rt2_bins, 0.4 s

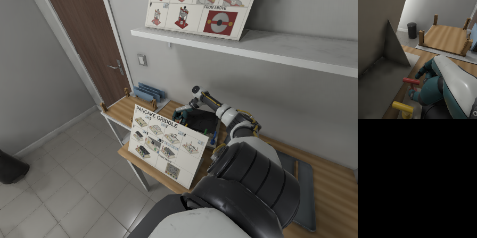R 401 -462 960, -18 58 -80, 95 30 1, 17, tips 15 24 124, 15 69 125, 7 43 71, -10 40 64, -21 39 58. Base. Head -49 46. Camera 44 -67 1556, 46 -52 -72, -75 -66 0

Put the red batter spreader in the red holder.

0 136 104 184 128 130 130 211 128 128 128 128 128 128 127 128 129 128 128 129 128 128 129 128 128 128 128 128
